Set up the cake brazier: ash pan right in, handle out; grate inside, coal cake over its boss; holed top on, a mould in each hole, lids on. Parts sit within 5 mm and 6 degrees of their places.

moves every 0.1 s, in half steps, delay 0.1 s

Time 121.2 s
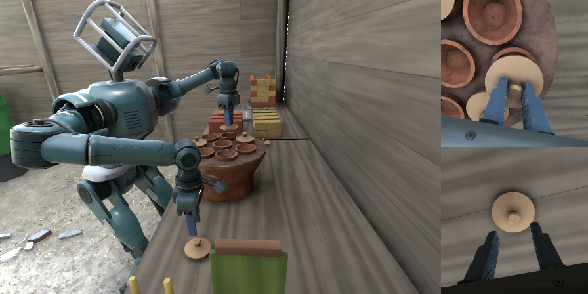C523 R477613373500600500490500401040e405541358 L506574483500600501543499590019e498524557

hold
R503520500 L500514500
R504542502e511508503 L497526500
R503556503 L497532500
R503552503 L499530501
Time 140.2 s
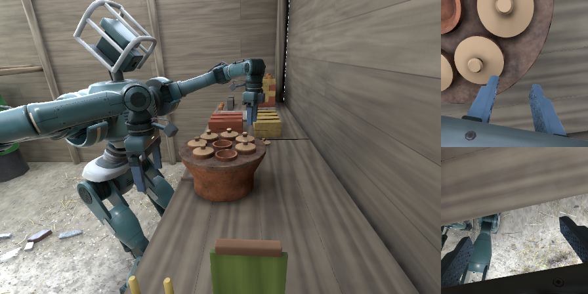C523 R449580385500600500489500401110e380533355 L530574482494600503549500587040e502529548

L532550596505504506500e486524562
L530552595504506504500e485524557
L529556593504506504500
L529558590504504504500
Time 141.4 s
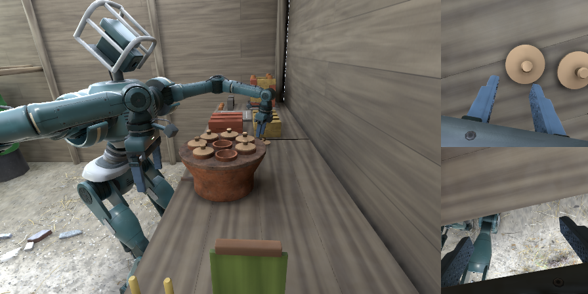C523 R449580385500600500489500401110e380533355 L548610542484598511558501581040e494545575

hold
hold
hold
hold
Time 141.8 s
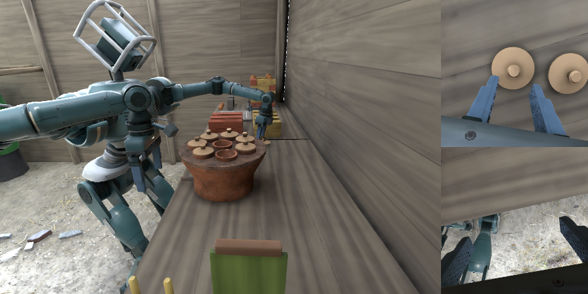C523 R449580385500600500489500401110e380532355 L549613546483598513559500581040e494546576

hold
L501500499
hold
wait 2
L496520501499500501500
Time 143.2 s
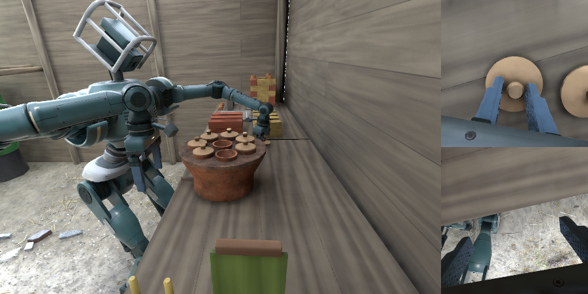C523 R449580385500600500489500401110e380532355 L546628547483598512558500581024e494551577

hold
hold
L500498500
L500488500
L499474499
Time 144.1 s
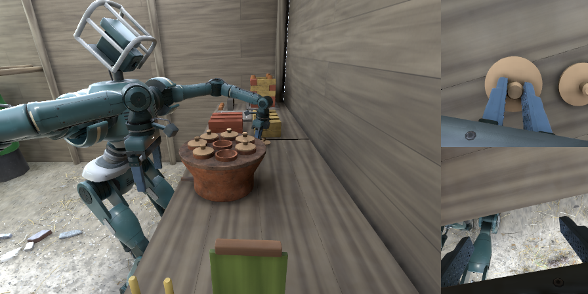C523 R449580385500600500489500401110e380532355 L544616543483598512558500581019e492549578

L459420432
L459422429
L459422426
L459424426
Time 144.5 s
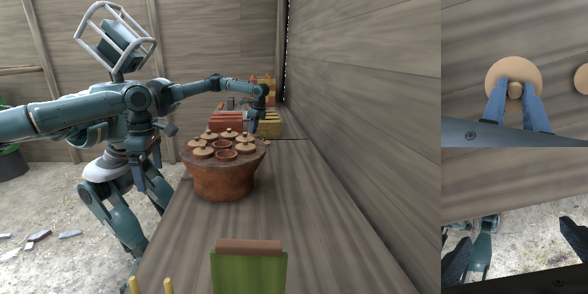C523 R449580386500600500489500401110e380533355 L536599529483598512558500581019e493542577

L459424429
L459424429
L458426428
L458428425e514460457
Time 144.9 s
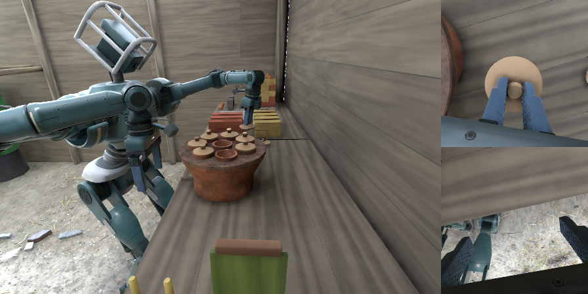C523 R449580386500600500489500401110e380533355 L527582513483598512558500581019e496537571

L455432422
L454440418e511452444
L450456413e507452437
L447470407e507460431
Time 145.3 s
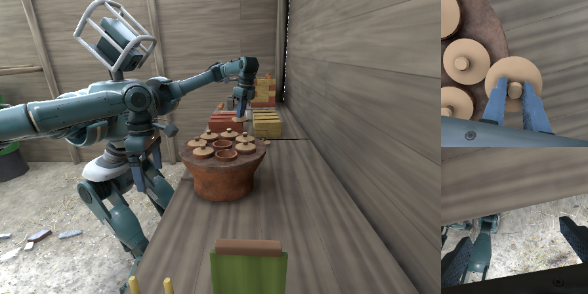C523 R449580385500600500489500401110e380532355 L517569496483598512559500581019e499527560

L444486404e508474427
L446496403e507482422
L447510405e506492421
L448522409e504498422
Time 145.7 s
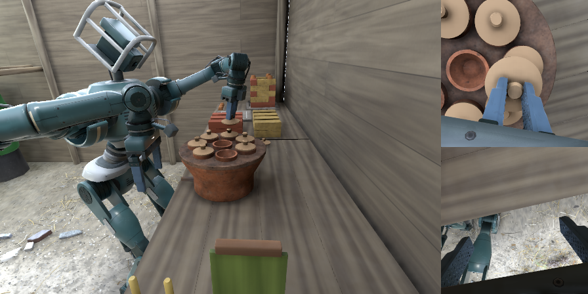C523 R449580385500600500489500401110e380532355 L506566475483598512558500581019e500521544

L456534423e504506434
L467538444e502510452
L484526471
hold
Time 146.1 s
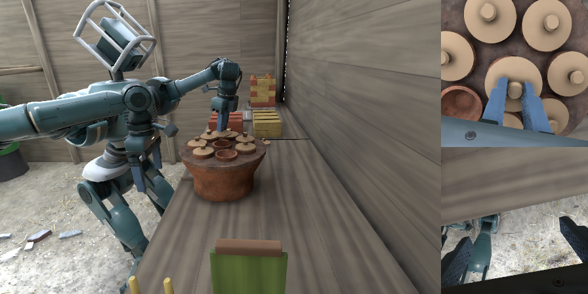C523 R449580385500600500489500401110e380532355 L497573460483598512559500581019e501521529

hold
hold
L501514501
L501528501
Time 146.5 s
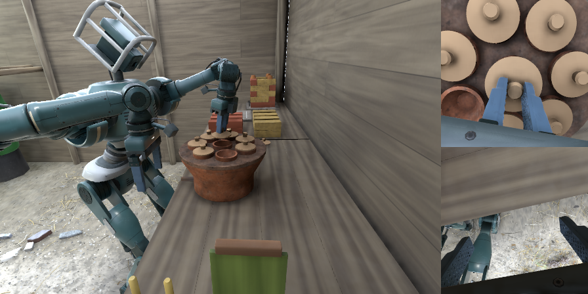C523 R449580385500600500489500401110e380532355 L497574460483598512558500581019e501522528

L501532501
L501528501
L500522500
L500516500500500500516
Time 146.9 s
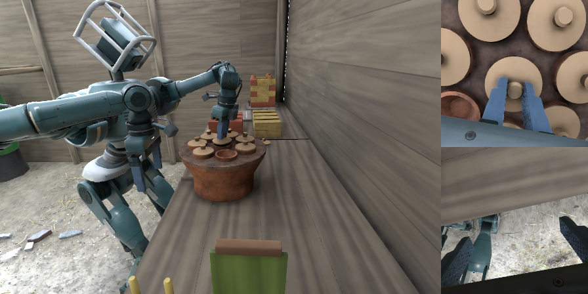C523 R449580385500600500489500401110e380532355 L497581460483598512558500581019e502525528

L500508500
hold
L500502500
hold
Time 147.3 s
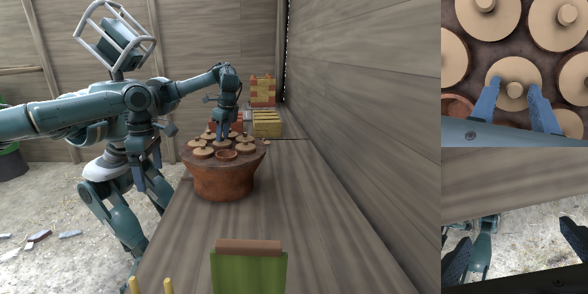C523 R449580385500600500489500401110e380532355 L497582460483598512558500581035e503526528

hold
L500498500
L500490500
L500480500
L500472500
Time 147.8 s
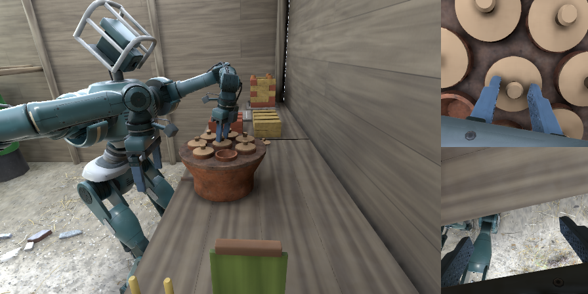C523 R449580385500600500489500401110e380532355 L497582460483598512558500581035e503526528

L504464504
L519462529e495480527
L535464558500500500505
L546474580
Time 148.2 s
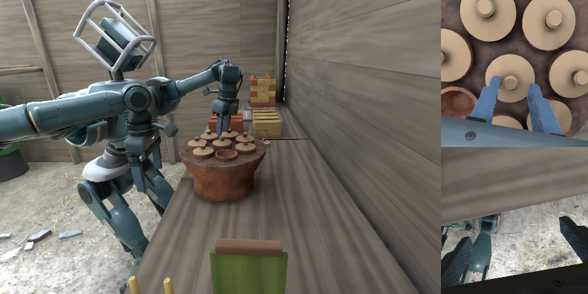C523 R449580385500600500489500401110e380532355 L499574462483598512558500581035e502523531

L555488588
L557498591
L557504594e490510575
L556512593
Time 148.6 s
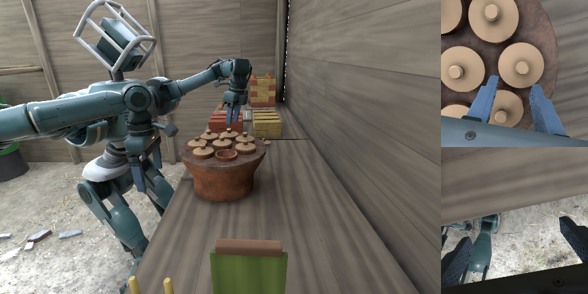C523 R449580385500600500489500401110e380532355 L510571481483598511558501581040e501524547

L556522590
L555534588
L553540587
L552544586e484524550
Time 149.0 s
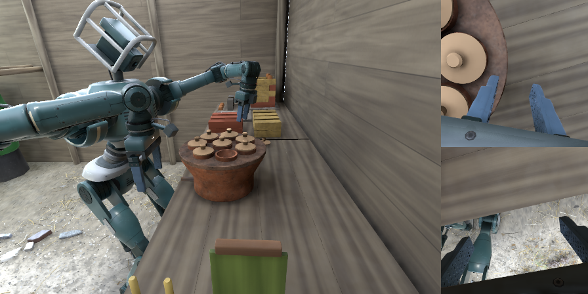C523 R449580385500600500489500401110e380532355 L522576501483598511558501581040e498529562

L552546586e486520540
L553544584501500499500
L552546583
L551546584
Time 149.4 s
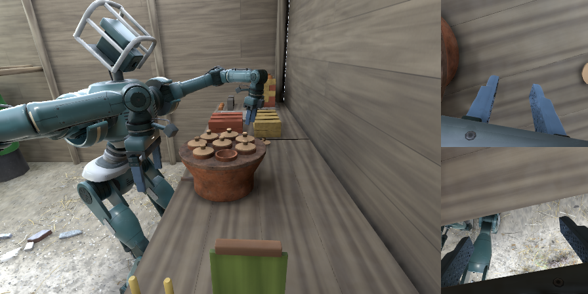C523 R449580385500600500489500401110e380532355 L533585519483598512558501581040e495534571

L552546586
L552544586
L553544584e498512507
L553546584e503512500
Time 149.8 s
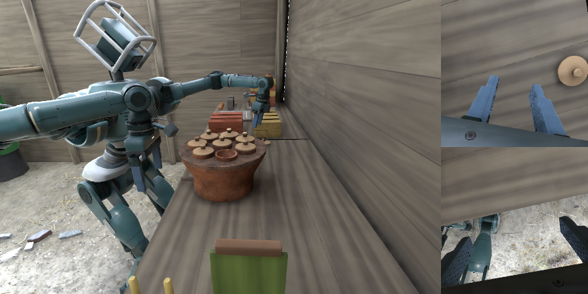C523 R449580385500600500489500401110e380532355 L544595538483598512558501581040e493540576

L552546586e506512495
L551546584e509518489
L549546580
L541544568
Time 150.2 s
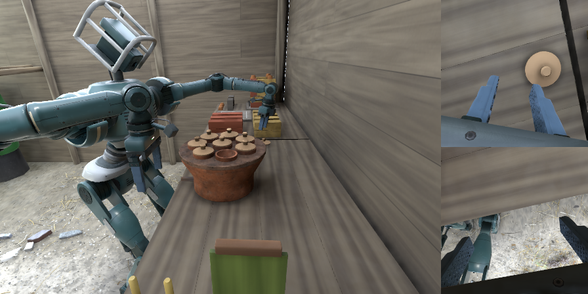C523 R449580385500600500489500401110e380532355 L555605557482598511558501581040e494543575

L532540552
L517524528
hold
hold
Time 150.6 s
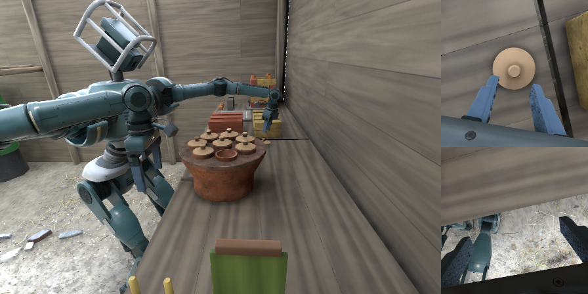C523 R449580385500600500489500401110e380532355 L562613568483598511558501581040e497548570

hold
L497520500503500500500
L491540502
L490552504
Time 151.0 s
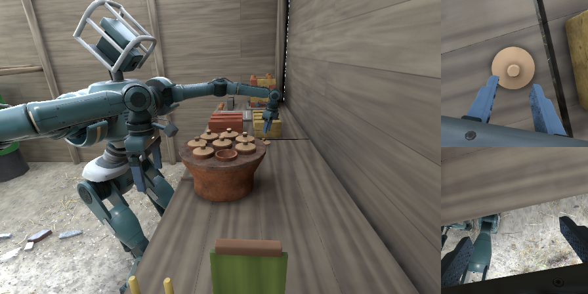C523 R449580385500600500489500401110e380532355 L561615568483598512558500581040e497548570

L491552505
L493544504
L494534503499500499460
L496520501
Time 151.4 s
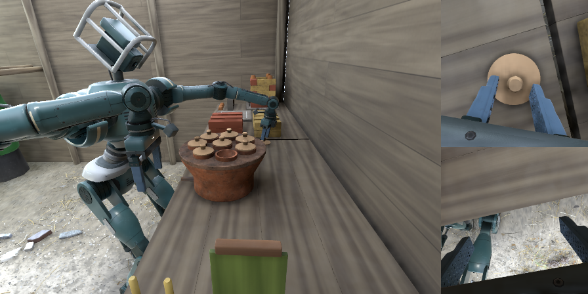C523 R449580385500600500489500401110e380532355 L559625569483598513558500581040e497552571

L499508501
hold
hold
hold
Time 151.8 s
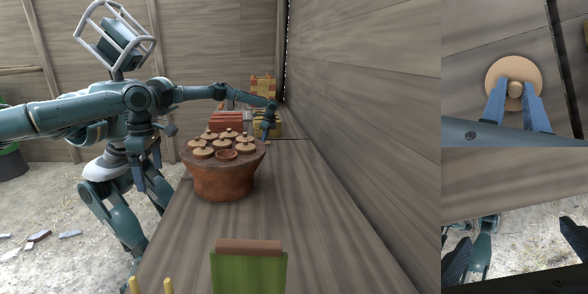C523 R449580385500600500489500401110e380532355 L559628569483598512558500581020e496553572

L500498500
L500488500
L499474499
L493456487e495470513
L487440468e492466515
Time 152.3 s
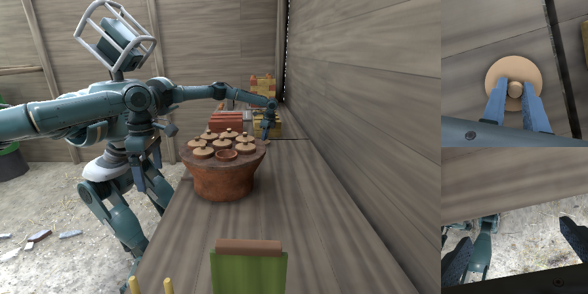C523 R449580385500600500489500401110e380532355 L559625569483598512558500581019e496552573

L477434445e489468518
L469438428e490472515
L462442418
L461446416
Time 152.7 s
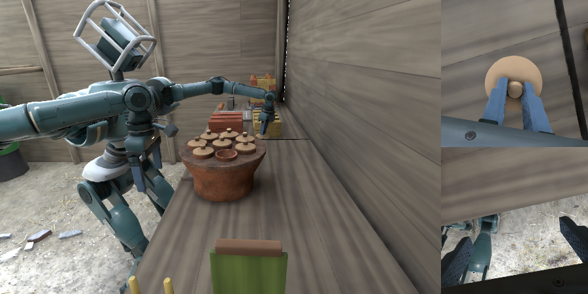C523 R449580386500600500489500401110e380532355 L554612559484598513559499581019e494545576

L462448415
L464448414
L462446412
L461446414e512476475
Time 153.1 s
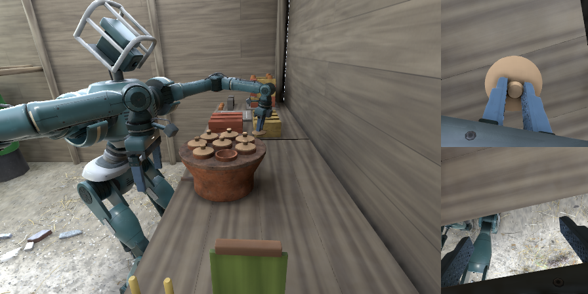C523 R449580385500600500489500401110e380532355 L546601540484598513559499581019e494541576

L462446415e514468468
L462448415
L462448415
L462448415
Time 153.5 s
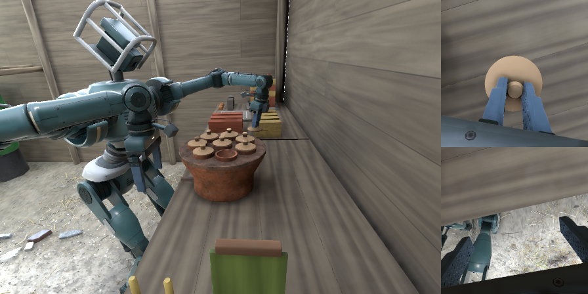C523 R449580385500600500489500401110e380532355 L538589522484598513558499581019e496536570

L462448415
L461448414
L461448414e512466440
L461450414e508464438
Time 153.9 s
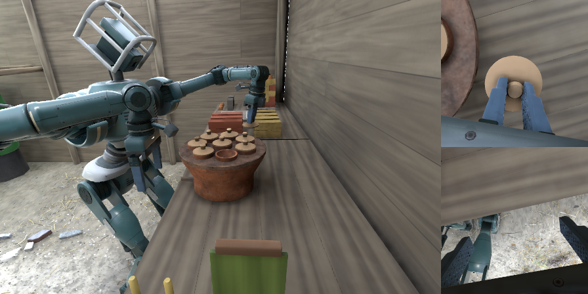C523 R449580385500600500489500401110e380532355 L530578503484598513559499581019e500531560

L461454414e507468434
L461460411e506474429
L458470408e504480425
L457482404e500484424
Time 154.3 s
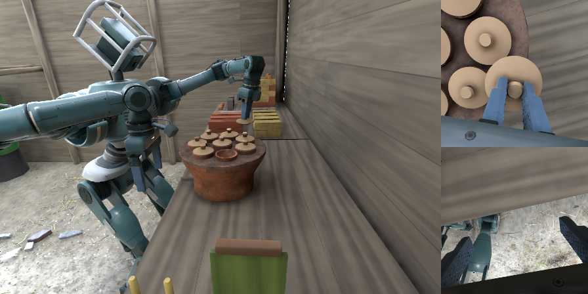C523 R449580385500600500489500401110e380532355 L522568484483598513559499581019e501524545

L457494404499500501500e498488418
L457498404
L457500404
L457502404
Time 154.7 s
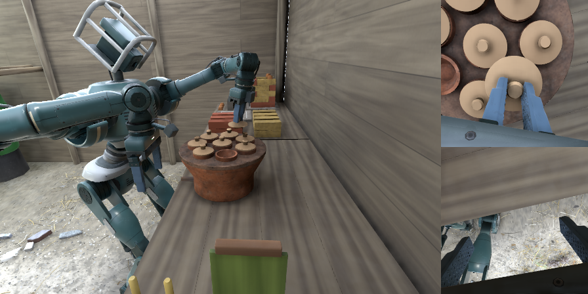C523 R449580385500600500489500401110e380532355 L513566463483598513559499581019e501521527

L457512404
L460522409e476506416
L467534427e479510433
L477536448
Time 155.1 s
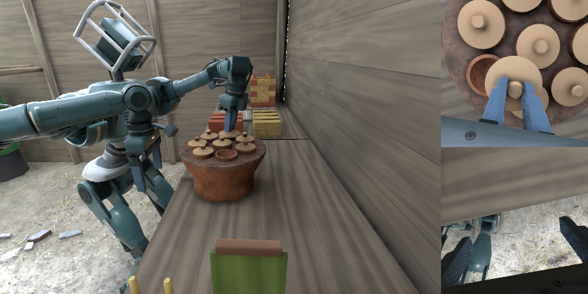C523 R449580385500600500489500401110e380532355 L504568442483598513559499581019e497522508

L488526473
hold
hold
hold
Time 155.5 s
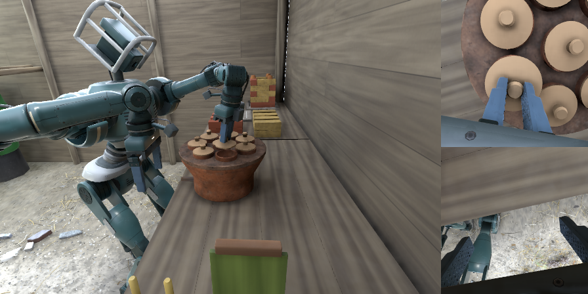C523 R449580385500600500489500401110e380532355 L500574435483598513559500581019e495525502

L501512499
L501526499
L503532500
L501530501
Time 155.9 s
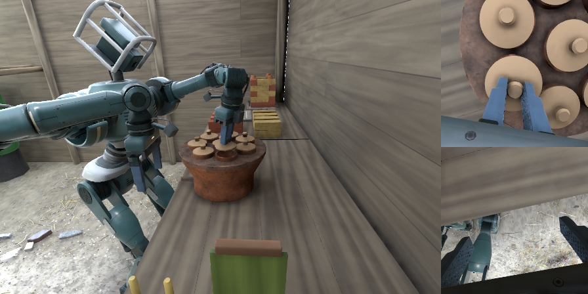C523 R449580385500600500489500401110e380532355 L501576435483598513559500581019e496526502

L501522501
L500514500500500500516
L500508500
L500504500
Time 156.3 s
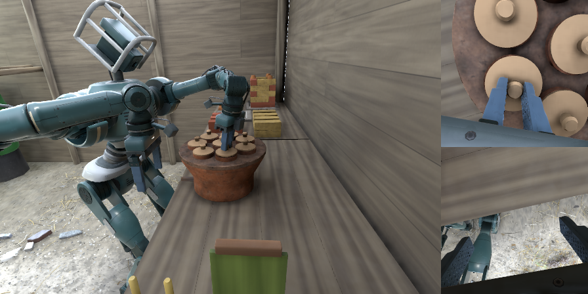C523 R449580385500600500489500401110e380532355 L501581435483598513559500581023e497529502

hold
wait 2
L500498500
L500492500
L500482500
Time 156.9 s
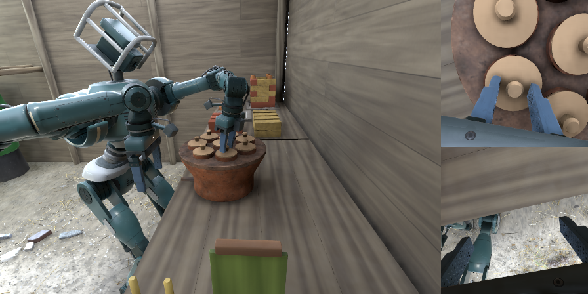C523 R449580385500600500489500401110e380532355 L501582435483598513559500581035e497529502

L500472500
L503464506
L516462532499498499500e506474533
L532462561497496497540e516470564
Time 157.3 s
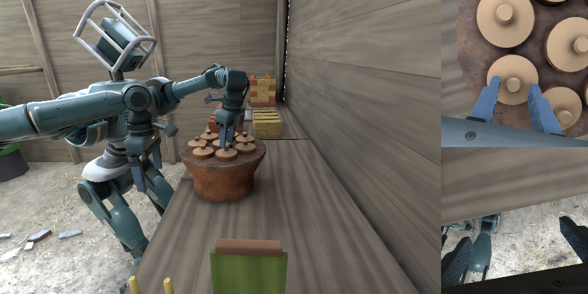C523 R449580385500600500489500401110e380532355 L501576435483598513559500581035e496527502

L545476584496494496540
L550490595497494494540
L551498600496494493540
L551498600496494493540e510498602
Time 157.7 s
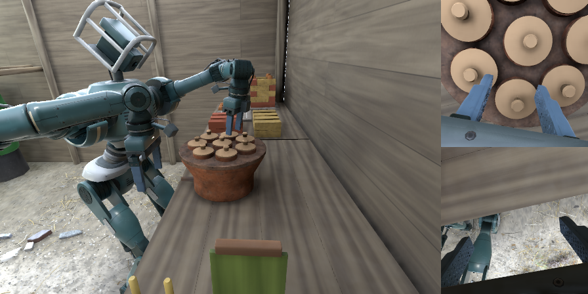C523 R449580385500600500489500401110e380532355 L510571452486599509555500583059e501523520

L553498601497494494540e503500598
L553500598497494494533e498504592
L553502598497494494500e492508589
L551500600497494494500
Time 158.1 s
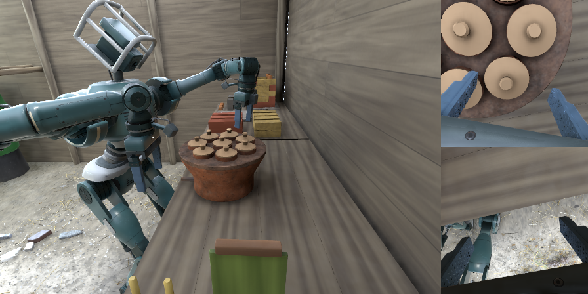C523 R449580385500600500489500401110e380532355 L521571474491599506552500586095e502523541

L553500601497494494500
L554500600496494493500
L553500598496494493500
L550500595497494494500e478510561
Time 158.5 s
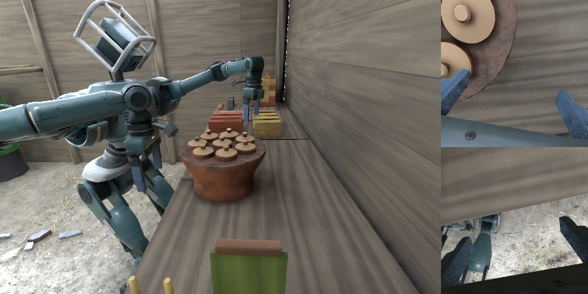C523 R449580386500600500489500401110e380532355 L532571496495600502548500588110e499527559

L543500585497494494500
L536500568500496494500
L521500538500498497500
hold
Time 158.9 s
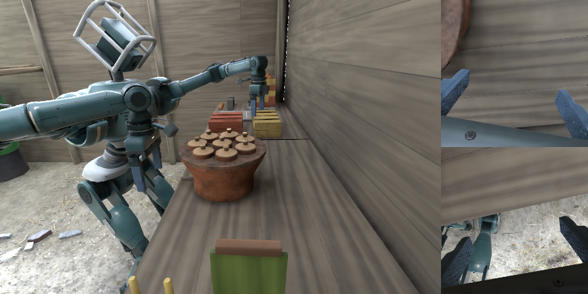C523 R449580386500600500489500401110e380532355 L541571514499600500544500590110e494529571

L500500500
hold
hold
L500500500
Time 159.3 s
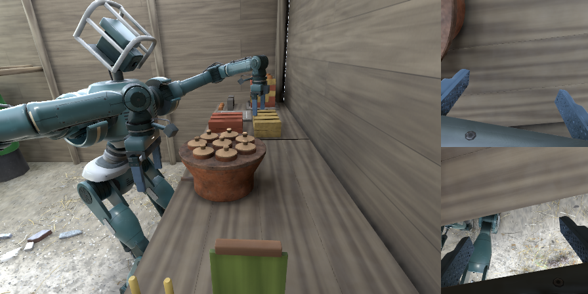C523 R449580385500600500489500401110e380532355 L542571515500600500544500590110e494530571

hold
hold
hold
hold
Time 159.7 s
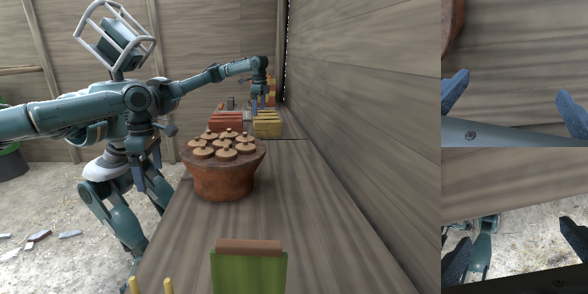C523 R449580385500600500489500401110e380532355 L542571516500600500544500590110e494530571

hold
hold
hold
hold
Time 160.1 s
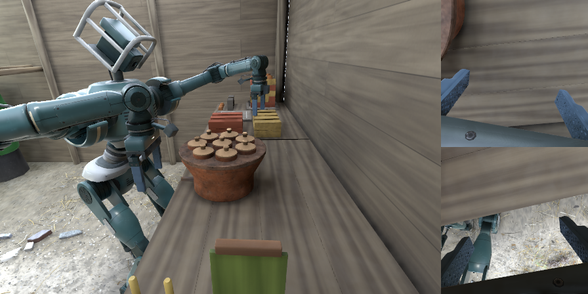C523 R449580385500600500489500401110e380532355 L542571516500600500544500590110e494530571

done
